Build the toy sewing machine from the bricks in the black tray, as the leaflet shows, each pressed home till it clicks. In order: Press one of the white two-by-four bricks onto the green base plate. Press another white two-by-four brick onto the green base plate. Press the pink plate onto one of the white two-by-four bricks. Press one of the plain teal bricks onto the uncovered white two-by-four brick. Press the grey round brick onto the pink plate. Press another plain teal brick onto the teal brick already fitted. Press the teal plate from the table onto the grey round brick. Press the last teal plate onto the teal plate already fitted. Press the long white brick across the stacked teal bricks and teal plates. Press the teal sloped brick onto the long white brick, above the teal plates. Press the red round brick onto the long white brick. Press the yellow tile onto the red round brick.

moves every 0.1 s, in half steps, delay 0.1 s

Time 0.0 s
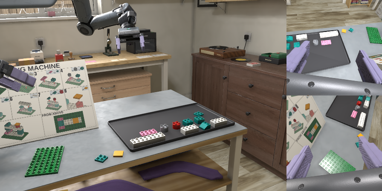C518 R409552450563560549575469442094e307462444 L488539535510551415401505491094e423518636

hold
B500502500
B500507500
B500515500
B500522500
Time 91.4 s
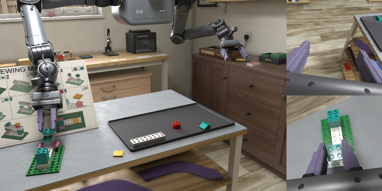C518 R419592450511575434401501483031e383488544 L625565597510551415400505492094e560543699

R500510498
R500512502
R500508500
hold
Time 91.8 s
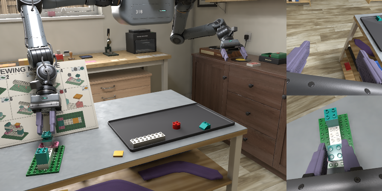C518 R418594450511575434401500483031e384488542 L625565597510551415400505492094e560543699

hold
hold
R500500502500502500500
R500500502500504500500
R500502502
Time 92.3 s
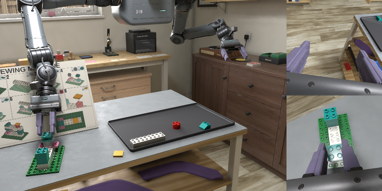C518 R418594450511574434401500484031e384488542 L625565597510551415400505492094e560543699

R500504500
R500506500
R500510500
R499514504502500502500
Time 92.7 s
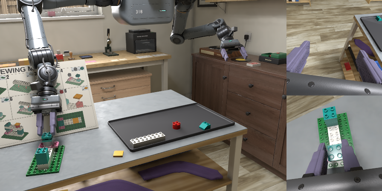C518 R418595450510574434401500485031e385488541 L625565597510551415400505492094e560543699

R498518509
hold
R498516509504500501500
hold
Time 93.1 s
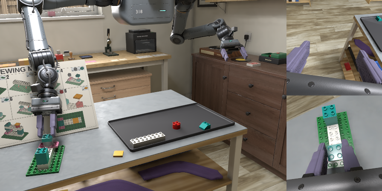C518 R418596450510574434401500485031e385489541 L625565597510551415400505492094e560543699

hold
R499508506500500500500
R501502504500500500513
R500502502
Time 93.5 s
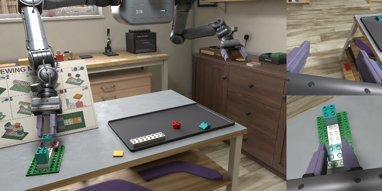C518 R418596450510574434401500485031e385489541 L625565597510551415400505492094e560543699

R500502500500500500500
hold
hold
hold
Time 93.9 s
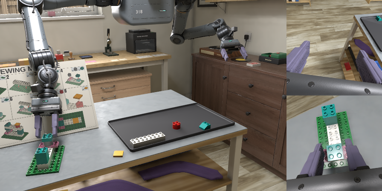C518 R418597450510574434401500485044e385489541 L625565597510551415400505492094e560543699

R500496500
R500484500
R502472500
R508472500500494500500
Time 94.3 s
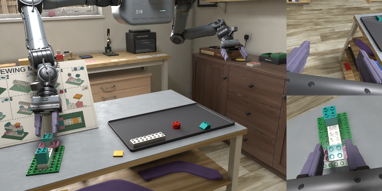C518 R418594450510574434401500485044e384488542 L625564597510551415400505492094e560543699

R517478503500488500500
R531482504500482500500
R544486506500474500500
R555492508500468500500
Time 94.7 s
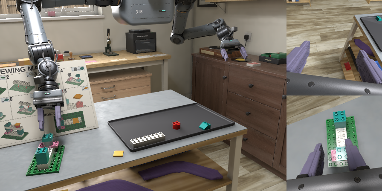C518 R423590451517574435403500475044e383486544 L625565597510551415400505492094e560543699

R559496509498466500500
R561498508498464498500
R559500509500464498500
R559500509500464500500
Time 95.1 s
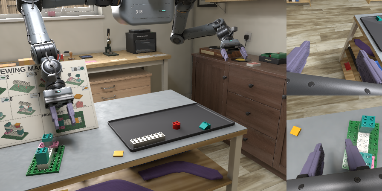C518 R436589453534574441413500450044e383487543 L625564597510551415400505492094e560543699

R561500508500464500500
R561500508500464498500
R561500508500464498500
R559500509500464498500
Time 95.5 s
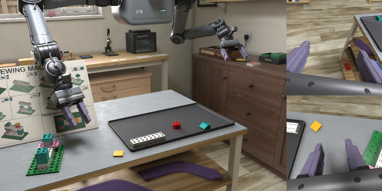C518 R449589455549573452430500429044e386488539 L625565597510551415400505492094e560543699

R561498510500462498500e526500468
R559500511500464500500
R559498509498464500500
R557500509500464500500
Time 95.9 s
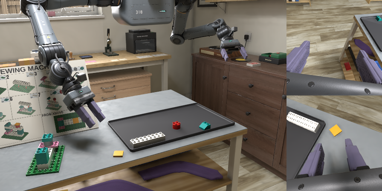C518 R462589457560573467452500412044e392488533 L625565597510551415400505492094e560543699

R557500511500464498500
R557500509500464498500
R557502511500464500500
R559506511500464500500
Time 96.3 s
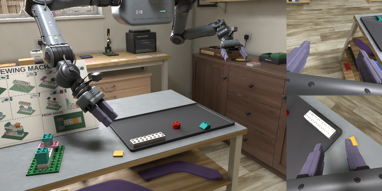C518 R475589459568572485479500402044e400489526 L625565597510551415400505492094e560543699

R559512509500464498500
R557518509502464498500
R557520511502464500500
R557522511500464500500
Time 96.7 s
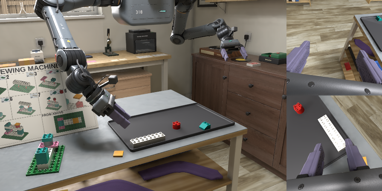C518 R488592462570571505506501400044e413492518 L625565597510551415400505492094e560543699

R557524509500466500500
R551524508500468500500
R546524507500470498500
R538522507500476498500
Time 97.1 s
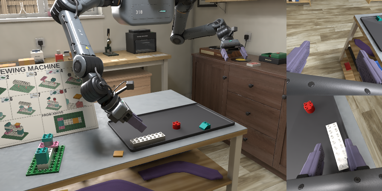C518 R499597464567571522532500405044e430496511 L625564597510551415400505492094e560543699

R528520507500484500500
R517518503500490500500
R508516500500494500500
hold
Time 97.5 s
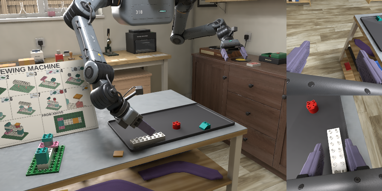C518 R505601465564571530543500410044e442502510 L625565597510551415400505492094e560543699

hold
R500500500
hold
hold
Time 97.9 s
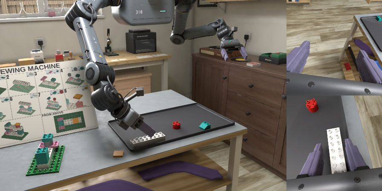C518 R505602465564571531543500410044e443503510 L625565597510551415400505492094e560543699

R500506498
R502514498
R502520502
R500522502
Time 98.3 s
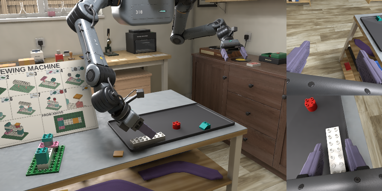C518 R505604465564571530543500410044e444505511 L625565597510551415400505492094e560543699

R500518500
R500510500
R500504498
hold
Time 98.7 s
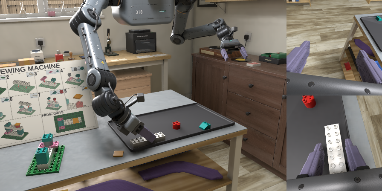C518 R505607465564571531543500410044e447508512 L625564597510551415400505492094e560543699

R500500500
R500500500500498500460
R500500500500498500460
R500500500500500500460
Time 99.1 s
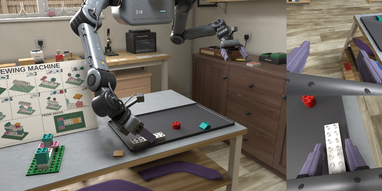C518 R505607465564571531544500410044e447509512 L625565597510551415400505492094e560543699

hold
hold
R500500500500500500469
R500498500
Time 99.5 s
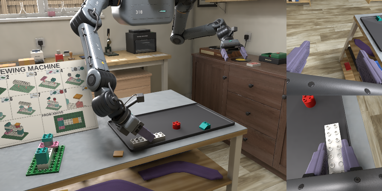C518 R505607465564571531543500410030e447509512 L625565597510551415400505492094e560543699

R500486500
R500472500
R491462498500506500500
R483460495500510500500
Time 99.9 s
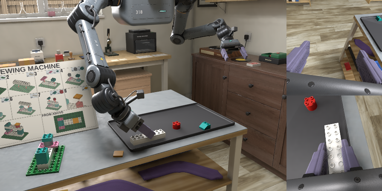C518 R505603465564571530543500410030e445505511 L625564597510551415400505492094e560543699

R469462490500518500500
R461464487500526500500
R450466485500532500500
R446468482500534500500
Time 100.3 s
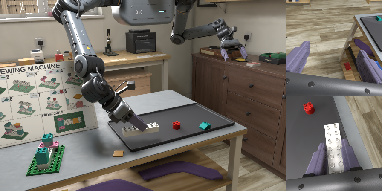C518 R498595462568571519528500404030e432497511 L625565597510551415400505492094e560543699

R445472480502536500500
R445474480500536500500
R444478483500536500500
R442480483500536500500
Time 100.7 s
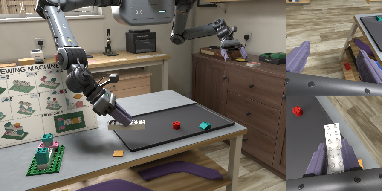C518 R486589458570571500500500400030e415492517 L625564597510551415400505492094e560543699

R444482483500536498500
R444486483500534498500
R444490483500534500500
R443492481500536500500
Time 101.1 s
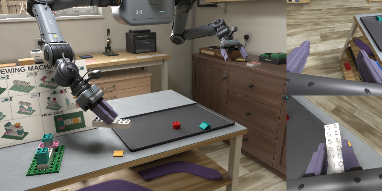C518 R473585454568571482474500404030e402490524 L625565597510551415400505492094e560543699

R443494481500536500500
R442496483500536500500
R444498483500536500500
R442500483500536500500
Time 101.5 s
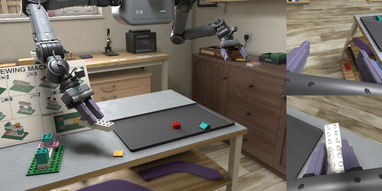C518 R460584450561571464448500414030e394489531 L625565597510551415400505492094e560543699

R443500481500536500500
R442500483500536500500
R442500483500536500500
R442500483498536500500e488492513
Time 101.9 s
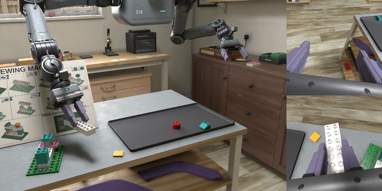C518 R448584446548571449427501432030e389488536 L625564597510551415400505492094e560543699

R442500483500536500500
R442500483500536500500
R440504483500536502500
R442506485500536502500
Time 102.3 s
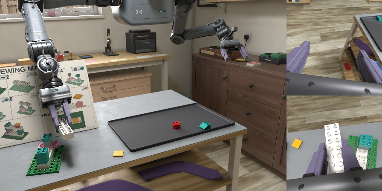C518 R435584442533571437411501454030e386487539 L625565597510551415400505492094e560543699

R446508484500532500500
R452510485500530500500
R463512489500524500500
R472510491498518500500
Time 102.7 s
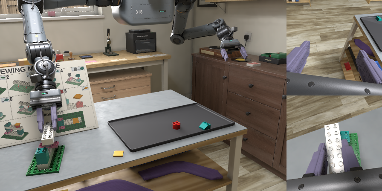C518 R423586439517571432403500477030e386488539 L625565597510551415400505492094e560543699

R481508496498512500500
R489508498500506500500
R496510499
R500512500
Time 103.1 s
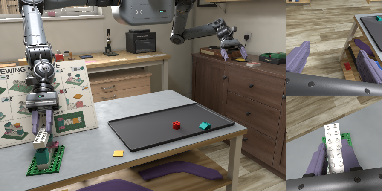C518 R420588438511570430401500484030e387489539 L625565597510551415400505492094e560543699

R500510500
R500508500
hold
hold
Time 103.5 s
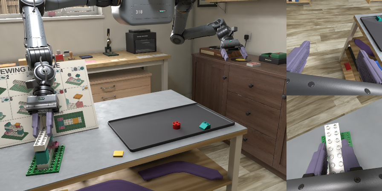C518 R420590438512571430401500484030e388490538 L625565597510551415400505492094e560543699

hold
R500500502
R499500504
R498502502
R500504500
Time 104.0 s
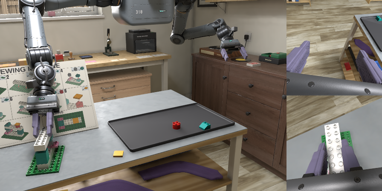C518 R420590438511571430401500484030e387490538 L625565597510551415400505492094e560543699

R502506500
R500506500
R498510502502500502500
R499514504
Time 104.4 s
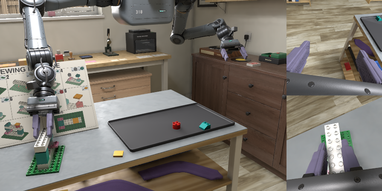C518 R420591438512571430401500484030e388490538 L625565597510551415400505492094e560543699

R498520509504500501500
R498526513507500503500
R498526513
hold
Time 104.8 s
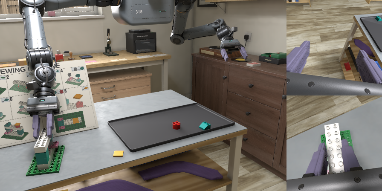C518 R420592438511571431401500484030e388490537 L625565597510551415400505492094e560543699

hold
R499512506502500500500
R499502504500500500514
R500500502
hold
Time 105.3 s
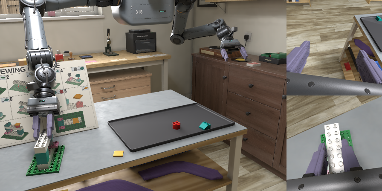C518 R420592439511571430401500484030e388490537 L625565597510551415400505492094e560543699

hold
hold
hold
R500498500
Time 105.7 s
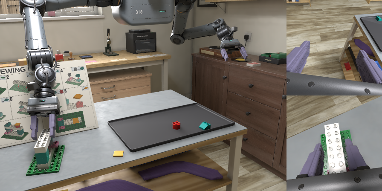C518 R420592439511571430401500484044e388490537 L625564597510551415400505492094e560543699

R500484500
R502470500
R513468504500496500500
R529478511500488500500
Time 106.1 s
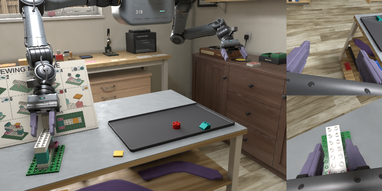C518 R420589438511571430401500484044e387489539 L625564597510551415400505492094e560543699

R552484516500480498500
R570488523500474500500
R585490528500468500500
R596496532500464500500e506494491
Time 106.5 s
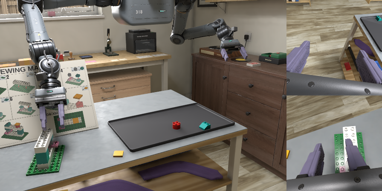C518 R430584442520571432404500471044e385488540 L625565597510551415400505492094e560543699

R598498534500462500500
R598498532500462498500
R596502534500464498500
R598500534500464500500
